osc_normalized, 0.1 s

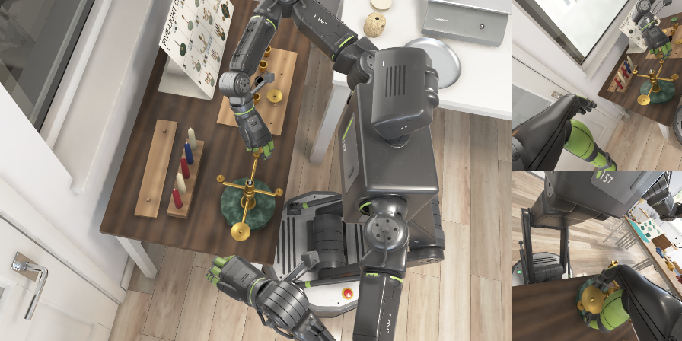R 319 -111 185, 1 0 -100, -59 81 0, 45, tips 15 16 124, 24 77 125, 6 76 125, -10 42 56, -22 42 51. L 361 324 400, 0 0 -100, -76 64 0, 96, tips 15 12 123, 21 -106 124, 4 -106 125, -13 -107 122, -28 -104 102. Base. Camera 382 533 1448, -4 -41 -91, -100 -1 5

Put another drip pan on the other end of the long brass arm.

[0.000, -0.001, -0.019, 0.000, 0.000, 0.000, 0.36, 0.000, 0.000, 0.000, 0.000, 0.000, 0.000, 0.000, 0.000, 0.000, 0.000, 0.000, 0.000, 0.000, 0.000, 0.000, 0.000, 0.000, 0.000, 0.000, 0.000, 0.000, -1.00, 0.000, 0.000, 0.000, 0.000, 0.000, 0.000, 0.000, 0.000, 0.000, 0.000, 0.000, 0.000, 0.000, 0.000, 0.000, 0.000, 0.000, 0.000]
